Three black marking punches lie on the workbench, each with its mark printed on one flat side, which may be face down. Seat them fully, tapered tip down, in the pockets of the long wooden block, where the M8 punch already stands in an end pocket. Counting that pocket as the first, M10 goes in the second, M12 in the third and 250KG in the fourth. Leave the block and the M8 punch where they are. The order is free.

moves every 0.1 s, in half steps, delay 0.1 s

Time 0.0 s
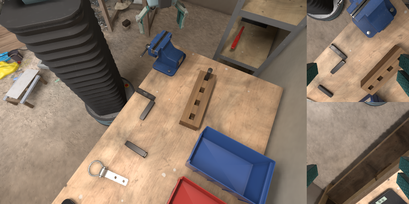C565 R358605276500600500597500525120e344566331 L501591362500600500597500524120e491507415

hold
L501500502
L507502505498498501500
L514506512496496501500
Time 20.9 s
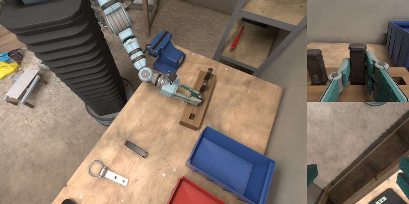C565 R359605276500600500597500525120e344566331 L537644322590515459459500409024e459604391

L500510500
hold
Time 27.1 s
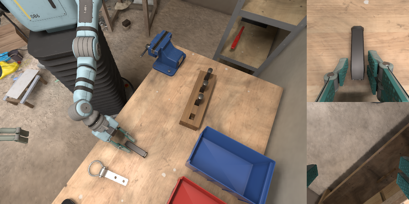C565 R358639276500600500597500525120e344601331 L466659278557575466449500414033e431607357

L504508499500500500484
R502502499
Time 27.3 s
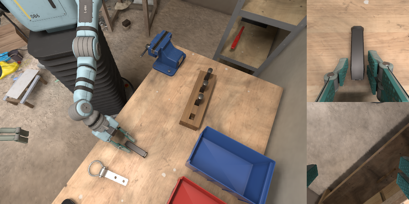C565 R358640276500600500597500525120e344601331 L466659278557575466448500414033e431607357

L504508502
hold
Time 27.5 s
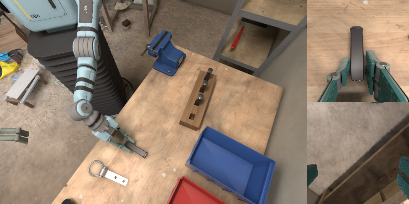C565 R358640276500600500597500525120e344601331 L466659277557575465448499414024e431608357

hold
hold
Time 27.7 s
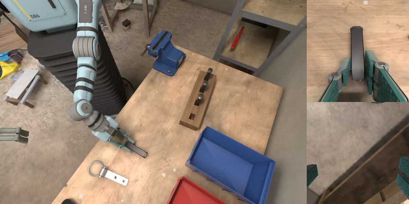C565 R358640276500600500597500525120e344601331 L466659277557575465448499414024e431607357

L505508506
L506506511
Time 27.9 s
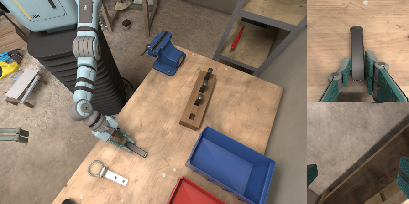C565 R358640276500600500597500525120e344601331 L466659277557575465448499414024e431607357

L507502522
L512498534
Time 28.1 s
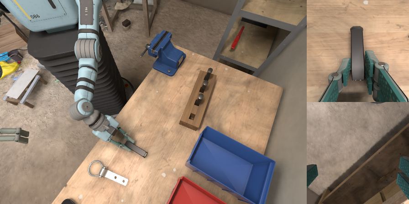C565 R358640276500600500597500525120e344601331 L466659278556575465448499415024e431611358

L513498546
L513496553
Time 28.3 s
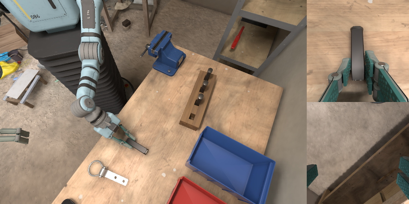C565 R359640275500600500597500525120e344601331 L467659282556575465448499415024e430617361

L514496557
L514498557
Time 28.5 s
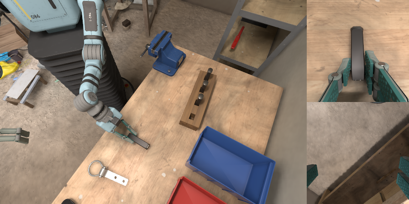C565 R359640276500600500597500525120e344601331 L468658288556575465448499415024e429624366

L513498556503498498500
L513496556
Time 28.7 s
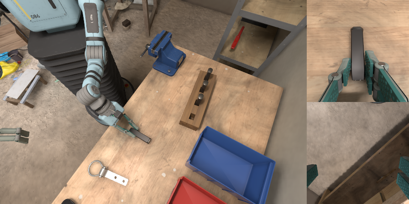C565 R358640276500600500597500525120e344601331 L470658293556575465448499415024e429630370

L515496555
L515498555
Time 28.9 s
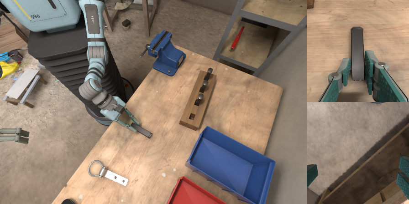C565 R358640276500600500597500525120e344601331 L471658299556575465448500415024e428634374

L513502556
L512506554
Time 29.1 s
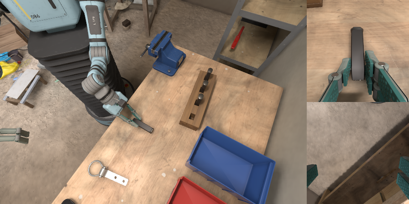C565 R359640276500600500597500525120e344601331 L472658305556575466448500415024e428637378

L511508540
L508508527503498500530
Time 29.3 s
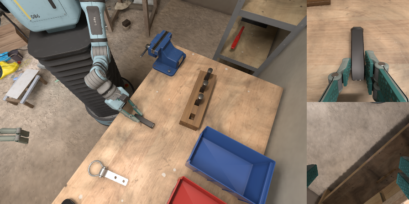C565 R358640276500600500597500525120e344601331 L473659310556575465448500415024e428641382

hold
L502504506
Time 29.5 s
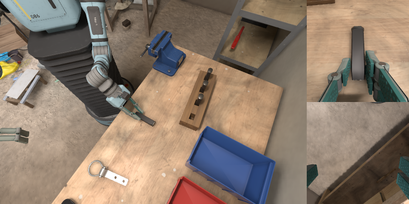C565 R358640276500600500597500525120e344601331 L474659312557575466448500415029e429642384

hold
hold
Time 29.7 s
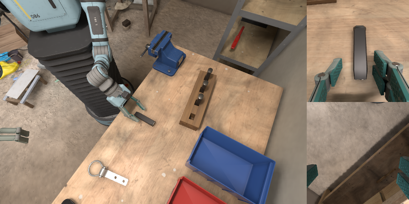C565 R358640276500600500597500525120e344601331 L474659312557575466448500414054e429643384

hold
hold
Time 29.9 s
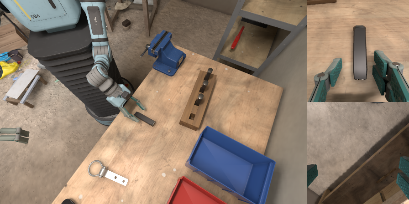C565 R358640276500600500597500525120e344601331 L474659312557575466448500414053e429642384

hold
L509496493507500512500
L519490485515500526500
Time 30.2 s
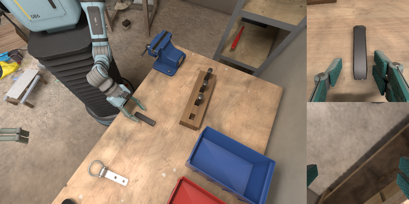C565 R358640276500600500597500525120e344601331 L474659312557575466448500414053e429642384

L533492477525500539500
L539498475531500549490
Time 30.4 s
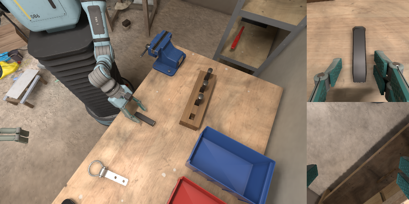C565 R358640276500600500597500525120e344601331 L476658311550581470448500414054e435639380

L538504478529500551500
L534508481524500547500
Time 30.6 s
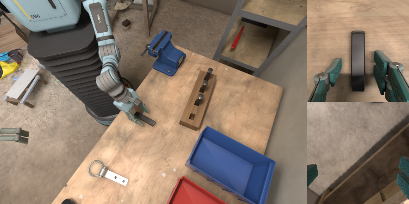C565 R358640276500600500597500525120e344601331 L480659308536591481448502414051e445630372

L526508485517500538490
L514508492508500524500
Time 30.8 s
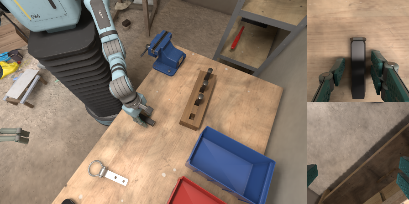C565 R359640276500600500597500525120e344601331 L483660305520597490448502415044e453619367

L506508495503500510481
hold
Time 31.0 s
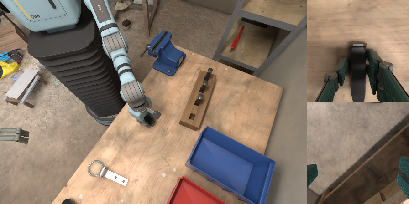C565 R358640276500600500597500525120e344601331 L485661305511599495448501414034e457609363

L504506499
hold
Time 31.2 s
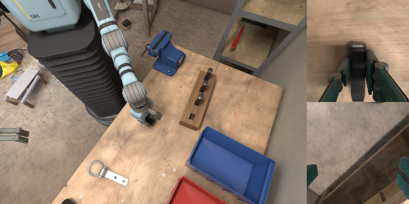C565 R358640276500600500597500525120e344601331 L485661304509599496448501414024e458607363

L503506500499500498500
hold
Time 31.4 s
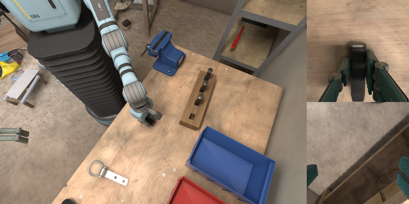C565 R358640276500600500597500525120e344601331 L485661304509599495448501414024e458607363

hold
hold
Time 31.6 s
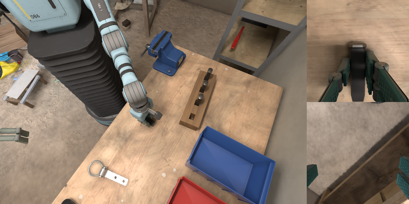C565 R358640276500600500597500525120e344601331 L485661304509599495448500414024e458608363

L504498499505504486500
L508486501512506473500
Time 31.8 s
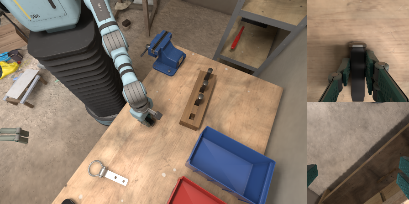C565 R358640276500600500597500525120e344601331 L485661304509599495448500414024e458608363

L516474500512494457500
L521462501507476447500
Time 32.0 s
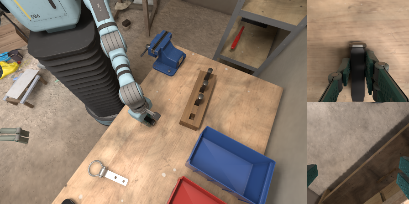C565 R359640276500600500597500525120e344601331 L486660305517598499447508416024e455607362

L527456502493462442500
L531456504481458444500
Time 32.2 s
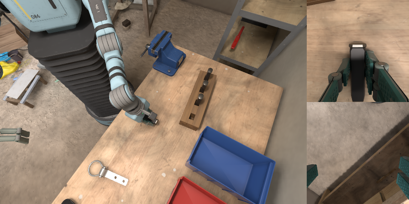C565 R359640276500600500597500525120e344601331 L489657305535594503456520412024e451608360

L538454506473460443500
L546450507470468442500
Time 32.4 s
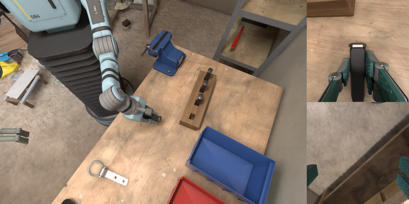C565 R358640276500600500597500525120e344601331 L492652305553585504474520406024e447611361

L559442507475484439500
L570438509485502435500
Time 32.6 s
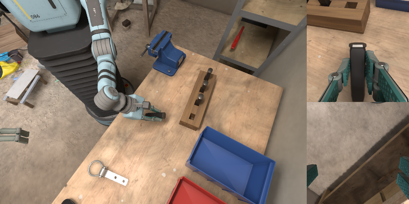C565 R358640276500600500597500525120e344601331 L497647305568573503489514401024e444615362

L576438509495512435500
L580442508497516434500
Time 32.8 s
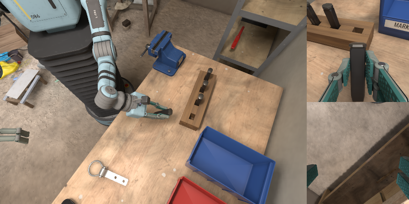C565 R358640276500600500597500525120e344601331 L504642306582557499493510401024e443620364

L579452507491518436500
L573462506480524439500
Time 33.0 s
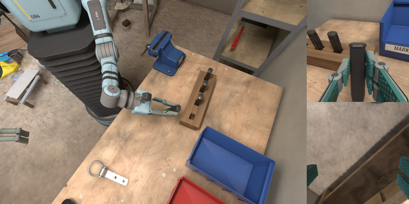C565 R358640276500600500597500525120e344601331 L512636307593537494490511401024e445625368

L567478501474532447500
L558492496471540457500
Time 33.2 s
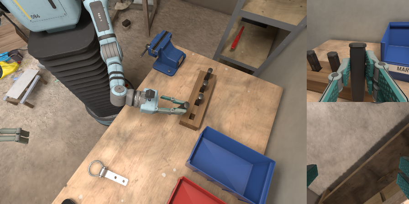C565 R359640276500600500597500525120e344601331 L520632307598516486484507401024e448630373

L542504492482538474500
L527510492493530485500
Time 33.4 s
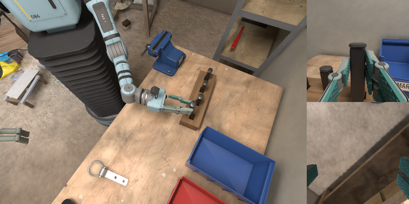C565 R359640276500600500597500525120e344601331 L525631307597502476476502403024e452635380

L512508496499518493500
hold
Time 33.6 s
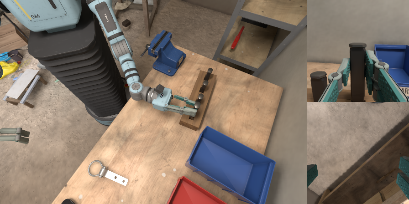C565 R359640276500600500597500525120e344601331 L530633306592492462462499408024e456637384

hold
L497494500
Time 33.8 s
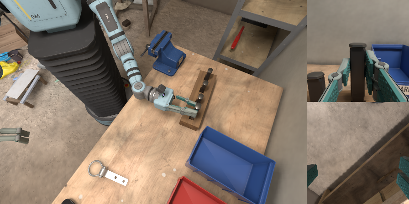C565 R359640276500600500597500525120e344601331 L531633306591491459459500409024e456637386

L498496501
L497504502500498500500
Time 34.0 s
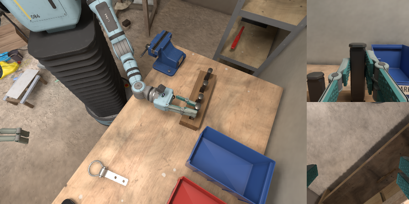C565 R358640276500600500597500525120e344601331 L531633306591491459459500409024e456637386

L495512504
L496518501
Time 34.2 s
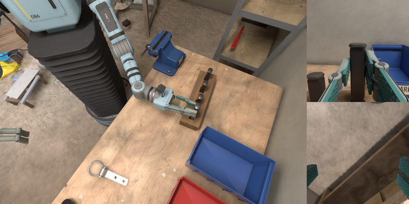C565 R359640276500600500597500525120e344601331 L531633306591491459459500409024e456637386

L497520500
L498522501
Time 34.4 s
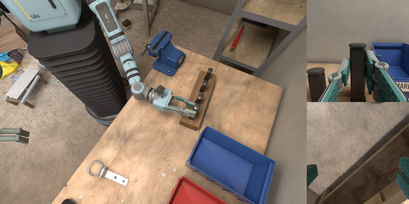C565 R359640276500600500597500525120e344601331 L530636306591491460459500409024e456638385

L498524501
L500526500
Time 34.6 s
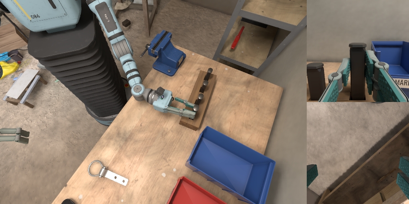C565 R359640276500600500597500525120e344601331 L530638306591491460459500409024e455637385

L500528500
L498526501
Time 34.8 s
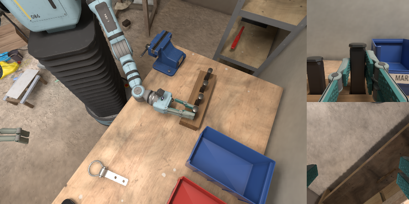C565 R359640276500600500597500525120e344601331 L530641306591491460459500409024e455637384

L498522501500500503530
L498512501
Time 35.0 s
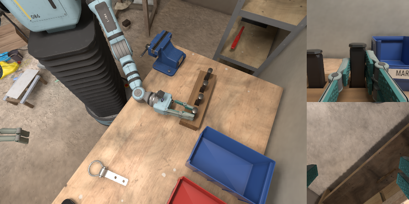C565 R359640276500600500597500525120e344601331 L530644306591491460459500409024e455637384

L498502501500500500500
hold
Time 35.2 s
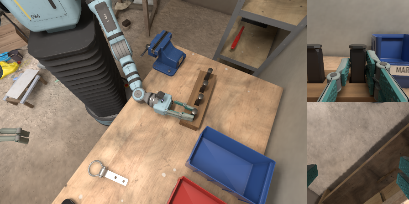C565 R359640276500600500597500525120e344601331 L530645306591491460459500409033e455636383

hold
hold
